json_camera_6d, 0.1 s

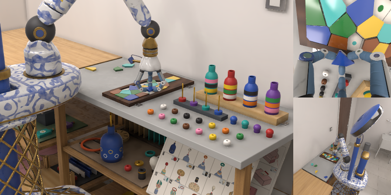R 15 -29 1914, 0 93 36, 87 -18 46, 32, tips 0 -25 132, 20 11 132, -20 11 132. Base. Camera 708, 0 -93 -36
{"arm": {"position": [0.015, -0.029, 1.914], "rotation": [-0.495, -0.310, 0.812, 0.869, -0.181, 0.461], "gripper": 0.032, "thumb": [0.000, -0.025, 0.132], "index": [0.020, 0.011, 0.132], "middle": [-0.020, 0.011, 0.132]}, "base": [0.000, 0.000, 0.000]}

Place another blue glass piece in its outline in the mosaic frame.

{"arm": {"position": [0.021, -0.045, 1.959], "rotation": [-0.823, -0.206, 0.529, 0.568, -0.298, 0.767], "gripper": 0.017, "thumb": [0.000, -0.024, 0.132], "index": [0.018, 0.010, 0.131], "middle": [-0.018, 0.010, 0.131]}, "base": [0.000, 0.000, 0.000]}
